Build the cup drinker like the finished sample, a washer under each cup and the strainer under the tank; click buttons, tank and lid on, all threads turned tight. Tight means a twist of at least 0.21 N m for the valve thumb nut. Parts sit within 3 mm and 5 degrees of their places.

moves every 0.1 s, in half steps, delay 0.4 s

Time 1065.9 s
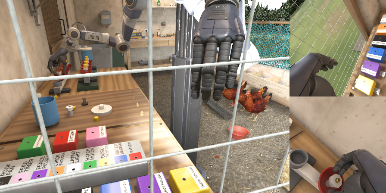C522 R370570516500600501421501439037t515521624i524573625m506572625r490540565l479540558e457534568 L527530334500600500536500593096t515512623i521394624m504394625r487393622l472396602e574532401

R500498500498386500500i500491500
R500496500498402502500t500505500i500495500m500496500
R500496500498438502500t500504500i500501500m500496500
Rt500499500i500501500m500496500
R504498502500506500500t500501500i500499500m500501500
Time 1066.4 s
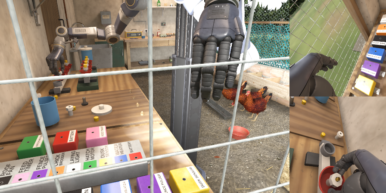C522 R370570517501600501500501400029t515524624i524567625m506570625r490540566l478539559e438519567 L527530334500600500536500593096t515512623i521394624m504394625r487393622l472396602e574532401

R504500502502542500500t500506498i499496499m500500499l501500499e533520530
R504500502502584500500t500508498i499495499m500498499r500500497l501500497
R502498502500606500500t501505499i499496499m500498499
R502498500498608502500t502505499m500497499r500500497l501500497
R500498500500604502500t502506499i499495499m500496499r500500497l501500497e571544512
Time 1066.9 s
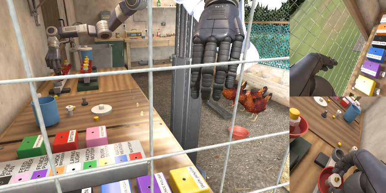C522 R370570517500600501505501400025t515527624i524566625m506567625r490540566l479539559e435517565 L527530334500600500536500593096t515512623i521394624m504394625r487393622l472396602e574532401

R500498500500602500500t502508499
R500498500498600500500t502510498i499494499m500496499r500500497l500500498
R500498502500600500500t502511497r500501497l500501498
R500498502500602500500t502512497m500496499
R500498502500608500500i499494498r500501498l500501498
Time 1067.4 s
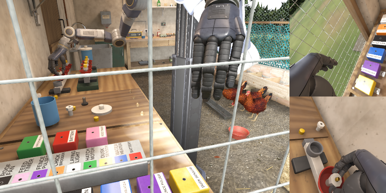C522 R370570516500600501425501434024t515527624i524566625m506566625r490540561l479539555e455531571 L527530334500600500536500593096t515512623i521394624m504394625r487393622l472396602e574532401

R500498502502614500500e461510439
R500498502502618500500
R500498504502620500500t503511497r499501499l500501499e423480433
R500498504502620498500
R500496504502620498500
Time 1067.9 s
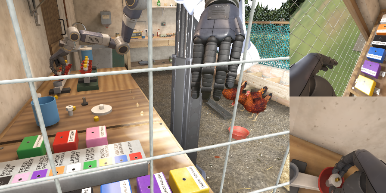C522 R370570516500600499403501526023t514528624i524565625m506566625r490541558l479540552e456539557 L527530334500600500536500593096t515512623i521394624m504394625r487393622l472396602e574532401

R502496502502594498500t504513497r500502499l500501500
R504496500502546498500
hold
hold
Rt503510498i499495499
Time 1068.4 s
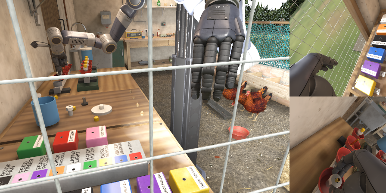C522 R370570516499600500474500597023t514527624i524564625m506566625r490542556l478541551e438533538 L527530334500600500536500593096t515512623i521394624m504394625r487393622l472396602e574532401

hold
hold
R502496504
hold
hold
R502496504500502500500t502508498i499496499m500497499
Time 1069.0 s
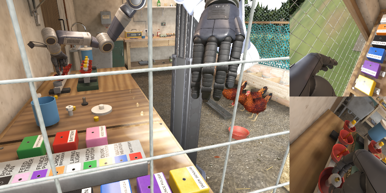C522 R370570516500600500479500598023t515527624i524565625m506566625r490543556l478542551e437532536 L527530334500600500536500593096t515512623i521394624m504394625r487393622l472396602e574532401

R502496502500494500500t501503500i500499500m500499500
R502496504500452500500t500499500i500501500m500501500e522512539
R502496504498406500500t500498500i500502500m500502500
R502498502498386500500t499498500i500504500m500504500e569532578
R504500502500382500500t499497500i500505500m500505500
R502502500500380500500t499496500i500505500m500505500r500498503l501498502e571516569
R502502498498382500500r500497504l500499503
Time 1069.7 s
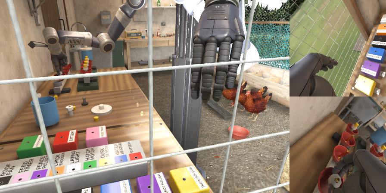C522 R370569517501600500446500584027t516524625i524566625m506567625r490543556l478542551e443535544 L527530334500600500536500593096t515512623i521394624m504394625r487393622l472396602e574532401

R502500498498388500500r500499505l501498506e537490561
R502500500498392502500t500500499r500499503l500499504
R500500502498396502500r500500502l500500502
R500500502498400500500r500500502l500500502
R500500502498402500500t500506500i500494500m500495500r500500504l501499503
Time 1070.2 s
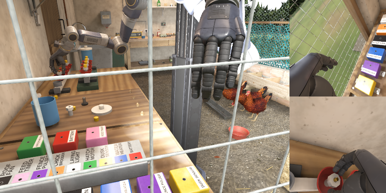C522 R370570516501600501400501491037t515520625i524573626m506573625r490541560l478540554e458538562 L527530334500600500536500593096t515512623i521394624m504394625r487393622l472396602e574532401

R502498500498400500500t500510500
R500496500498402500500t500504500i500494500m500495500
R500496500498426500500t500503500i500499499m500495500r500500501
R502496500498458500500t500499500i500498499m500499500
R502498500498492500500t500505499i500497499m500499499e492490501
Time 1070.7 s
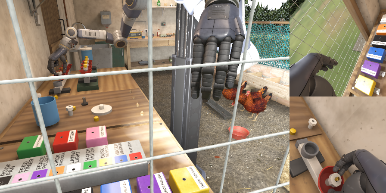C522 R370570517500600502442501419031t515524624i524570626m506570625r490540564l479539559e450526572 L527530334500600500536500593096t515512623i521394624m504394625r487393622l472396602e574532401

R504498500500522500500t500510497i499494499m500498498r500500497l500500498
R504498502500556500500t500512497m500497498l501500497
R502500502500584500500m500496499r500500497
R502498500500596500500t502509498r500500497l501501497
R500498500500598502500t503509498i499494499m500495499r500500497
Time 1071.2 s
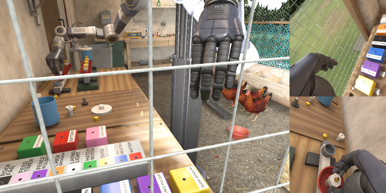C522 R370570517500600501476501403024t515527624i524566625m506567625r490540565l479539559e444522571 L527530334500600500536500593096t515512623i521394624m504394625r487393622l472396602e574532401

R500498500500600502500t503510497m500494498r500500497l500500498
R500498500500602500500t503512497i499493498r500500497l500500498e517538458
R500498502500604500500l500500498
R500498502500610500500r500501498l500501498e475520441
R500498502502616500500
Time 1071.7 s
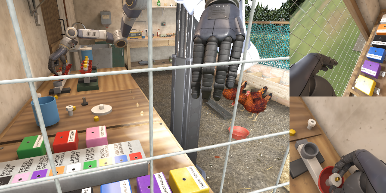C522 R370570516500600500411500455023t515528624i524566625m506567625r490540560l479539555e458534569 L527530334500600500536500593096t515512623i521394624m504394625r487393622l472396602e574532401

R500498504502618500500e431490432
R500498504502620500500i499495499r499501499l500501499
R500498504502620498500
R500498504502614498500t502510498i499496499m500497499r500501499e427460419
R502496502502576498500t501504500i500499500m500499500r501500500
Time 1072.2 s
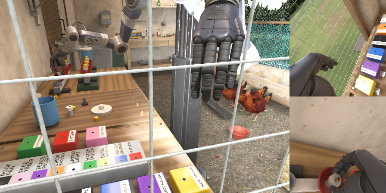C522 R370570516500600500411500545023t515528624i524565625m506566625r490541558l479540552e450538553 L527530334500600500536500593096t515512623i521394624m504394625r487393622l472396602e574532401

R502496504500526498500t500499500i500501500m500501500l500499501
R502498504500462500500t501498500i500502500m500502500r500499501
R502500504500410500500t501497500i500503500m500503500
R504500504500388498500t501497500i500505500m500504500e565530578
R504500502500382498500t500497500i500505500m500504500r500500503l501500502
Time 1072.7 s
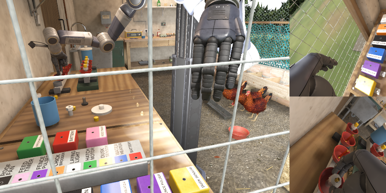C522 R370570516500600500478500598024t514527624i524566625m506567625r491542557l478541551e437531538 L527530334500600500536500593096t515512623i521394624m504394625r487393622l472396602e574532401

R502502500500380500500t500497500r500500504l500500502e570516573
R502500498500382500500l501499505
R502500500500386500500t500499500l500500503e537488563
R500500502498392500500r500500502l500500503
R500500504498398500500l500500502
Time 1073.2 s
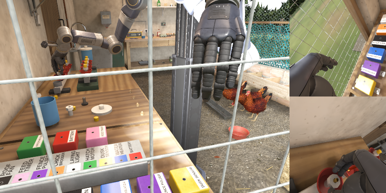C522 R370570517501600500411500545035t515522625i524571625m506572625r491541559l479540553e454538556 L527530334500600500536500593096t515512623i521394624m504394625r487393622l472396602e574532401

R502500504498400500500r499500502
R502500502498400500500t500506500i500495500m500495500r500499503l501500502
R500498502498402498500
R500498500498404498500t500505500i500495500m500495500r500500502l500500501
R500496500498424500500t500505500i499500500m500495500
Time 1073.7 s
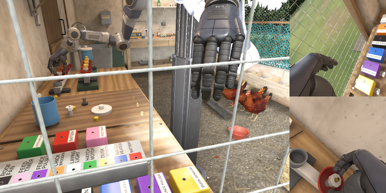C522 R370570516500600501420501439037t515521624i524572625m506572625r490541563l478539558e456531571 L527530334500600500536500593096t515512623i521394624m504394625r487393622l472396602e574532401

R500496500498454502500t500501500i500499500m500499500
R502496500498486500500t500505498i500497499m500498499r500500499l500500499
R504498500500514500500t500511497i500495499m500497498r500500497l501500497e507500507
R502500502500548500500i499495499m500496498
R502498502500580500500t500508498r500500497l501500497
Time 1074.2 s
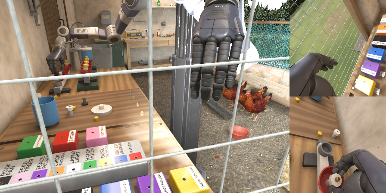C522 R370570516500600501479501402025t515527625i524568625m506566626r490540566l479539560e443521571 L526530334500600500536500593096t515512623i521394624m504394625r487393622l472396602e574532401

R502498502500594500500m500496499r500500497
R502498500500596502500t501508498r500500497l500500498
R500498500500596502500t502509498i499495499m500495499r500500497l500500498
R500498500500598500500t502511497m500494498r500500497l500500498e518538464
R500498502500602500500i499495499l500501498
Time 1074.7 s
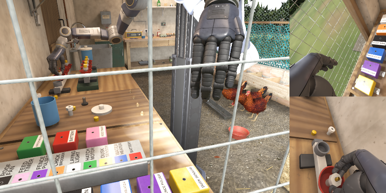C522 R370570517501600500443501418023t514528624i524566625m506567625r490540562l479539556e453527573 L527530335500600500536500593096t515512623i521394624m504394625r487393622l472396602e574532401

R500498502502608500500t502513497i499494499m499494498r500501498l500501498
R500498502502614498500l500501498e457510435
R500498504502618500500
R500498504502620500500i499494498m500494498r499501499l500501499e424482427
R500498504502622500500
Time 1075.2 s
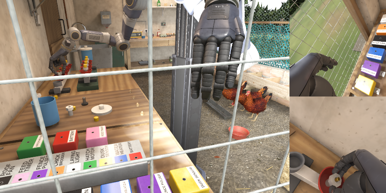C522 R370570516500600500400500506023t514528624i524566625m506566625r490540558l479540553e457538562 L527530334500600500536500593096t515512623i521394624m504394625r487393622l472396602e574532401

R502498504502620498500
R504496502502588498500t503514497i499496499r500502499
R504496502500540498500
Rt503511497m500496499
Rt503509498i500496499m500497499
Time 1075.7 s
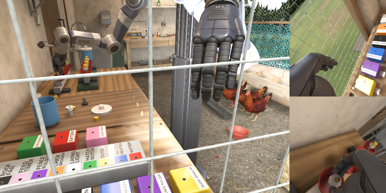C522 R370570516499600500462500592022t514527624i523564625m506565625r490541557l478542551e440533542 L527530334500600500536500593096t515512623i521394624m504394625r487393622l472396602e574532401

hold
R502498502500502500500t500505499i500498499m500499499
Rt499500500i499500500m500501500
R502498504500492500500t499499500i499502500m500502500e497496510
R502498504500476500500t500497500i499503500m500503500
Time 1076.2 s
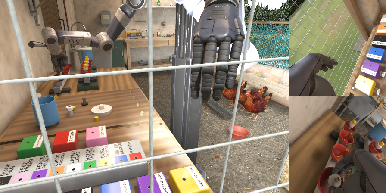C522 R370570516500600500479500598023t515527625i524565625m506565625r490543556l478542551e437532538 L527530334500600500536500593096t515512623i521394624m504394625r487393622l472396602e574532401

R502498504500446500500t500497500i500504500m500504500
R502500502500414498500t500495499i500505500m500505500r500498502l500499501
R502500502500394500500r500497504l501497503e562526572
R502500500500388500500t500498500r500498506l501498505
R504500500500388500500l500499503e565512568
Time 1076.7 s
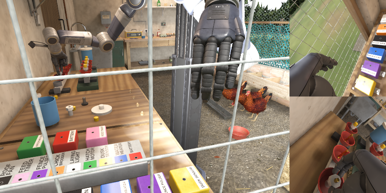C522 R370570516500600500466500594029t515524625i523568625m506568625r490543556l478542551e440533543 L527530334500600500536500593096t515512623i521394624m504394625r487393622l472396602e574532401

R502500500500388500500r500500503l500500502
R500500502498390500500r500500502l500500502e535486564
R500498502498394500500r500500502
R502500502498398500500r500500502l501500502
R502500502498402500500r500500502l501500502
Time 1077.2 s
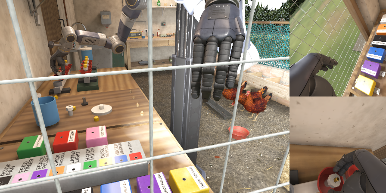C522 R370570517501600501403501522037t515520625i523572625m506573625r490540562l478539556e456537561 L527530334500600500536500593096t515512623i521394624m504394625r487393622l472396602e574532401

R500498504498404500500r500500502
R500498502498402500500l500500501
R500498500498402498500
R500498500498398500500
R500498500498392500500t500504500i501498500m500498500e411442455
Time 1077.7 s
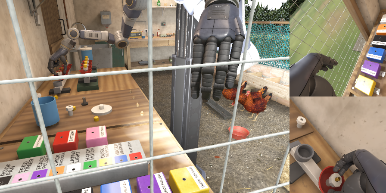C522 R370570517500600501433501426037t515520625i523572625m506573625r490540565l479539559e453527574 L527530334500600500536500593096t515512623i521394624m504394625r487393622l472396602e574532401

R500496500500414500500t500512500i501490500m500489500
R500496500500444502500t500513500i500489500m500488500
R504498500500466500500t500511500i500489500m500489500
R504498502500478500500t501513496i499496499m500497498r500500499l500500499
Rt503529488i498490495m500490493r500500497l501500498
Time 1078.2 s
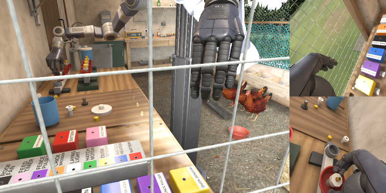C522 R370570517501600501518501402029t515525625i524569625m506569625r490540566l479539559e433514566 L526530334500600500536500593096t515512623i521394624m504394625r487393622l472396602e574532401

R502500502500500500500t506542479i497483492m499483490l501500497
R502498500500530500500t505539480r500500497
R504498500500568500500t505540480i496479492m500480491r500500497l501501497e555534549
R504498500500588502500t505539481r500500497
R502498500500592502500r500500497l500500498
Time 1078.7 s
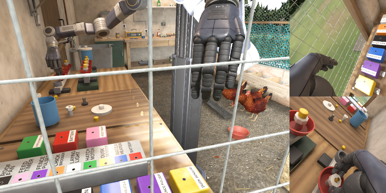C522 R370570517500600500536500407021t515529624i524565625m506566625r490540564l479539558e429511562 L527530334500600500536500593096t515512623i521394624m504394625r487393622l472396602e574532401

R502498500500592500500r500500497l500500498e569540532
R502498500500592500500
R502498500500592500500
R500498500500592500500r500501498l500501499
R500498502500592500500
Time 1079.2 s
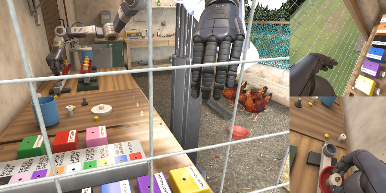C522 R370570517500600501469501405020t514530624i523565625m506566625r490540560l479540554e447522574 L527530335500600500536500593096t515512623i521394624m504394625r487393622l472396602e574532401

R500498502500594502500
R500498502500594502500r499501499l500501499e501534454
R500496504500592500500
R500496504502568500500
R500496504502538502500t508539480m499479490r500502499
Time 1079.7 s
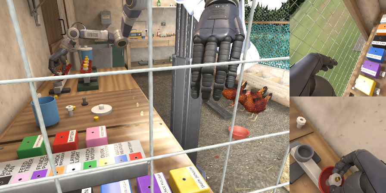C522 R370570516501600500405501470020t514530624i523565625m507566625r490541557l479541552e458533570 L527530334500600500536500593096t515512623i521394624m504394625r487393622l472396602e574532401

R499496506500522500500
R499496506500518500500
R499496506502518500500t511540480i497481493m497478490
R501496506502518500500
R501496506500518500500
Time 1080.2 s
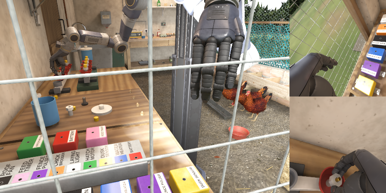C522 R370570516500600500402500521020t511530624i524564625m508566625r490543556l478541551e455537561 L527530334500600500536500593096t515512623i521394624m504394625r487393622l472396602e574532401

R501496506500518500500
R501496506500518500500t512540480
R501496508500518500500
R501496508500518500500e483490494
R499496506502518498500
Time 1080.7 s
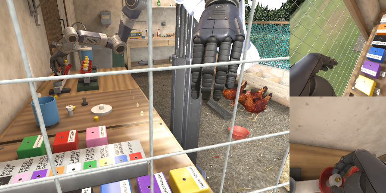C522 R370570516500600500407500536020t511530624i524564625m506566625r490543556l478541551e453537558 L527530334500600500536500593096t515512623i521394624m504394625r487393622l472396602e574532401

R501496506502518498500
R501496506500518500500
R501496508500518500500
R501496508500518500500t513540480
R501496508500520500500
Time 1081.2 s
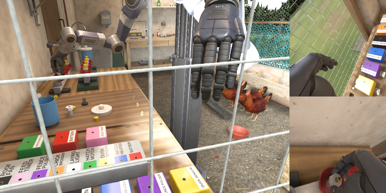C522 R370570516500600500414500550020t512530624i524564625m506566625r490543556l478541551e450536555 L527530334500600500536500593096t515512623i521394624m504394625r487393622l472396602e574532401

R501496506500520500500
R501496506500520498500
R501496506500518498500t515541480i497481493
R503496506502514500500
hold
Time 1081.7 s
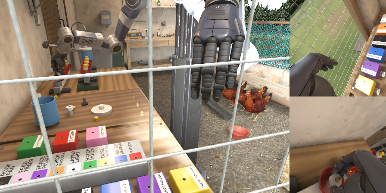C522 R370570516499600500423500563020t511530624i524564625m506566625r490543556l478541551e447536552 L527530334500600500536500593096t515512623i521394624m504394625r487393622l472396602e574532401

hold
R502496504500486498500t515536484i495484494m499481491
R502498502500474498500t507516496i498493498m500492497
R502498502500480500500t499500500i501500500m501500500
Rt499499500i501501500m501502500
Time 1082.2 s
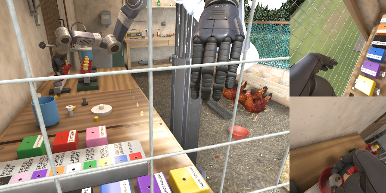C522 R370570516499600500429499571019t511530624i526563625m506566625r490543556l478541551e446536550 L527530334500600500536500593096t515512623i521394624m504394625r487393622l472396602e574532401

Rt499498499i500503500m500503500
R502494500t499497499i500504499m500504499
R502474500t501491500i499509500m500508500r500498504l500500502e487490507
R504456496498496500500t503493500i498506500m500505500r500499503l500499503e481484508
R517444474500486498500t503496500m500501500r500498507l501497504
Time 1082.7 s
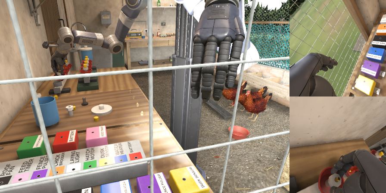C522 R370570516500600501420499561024t511527625i527565625m506568626r490543556l478541551e448536553 L527530334500600500536500593096t515512623i521394624m504394625r487393622l472396602e574532401

R532442445500476498500t503500500r500500504l501498505
R546458415500470500500i499500500r500500504l500500503
R556478398500468500500r500500502l500500503e483498472
R561494388500466500500r500500502e484498466
R561502388500466500500e484500460
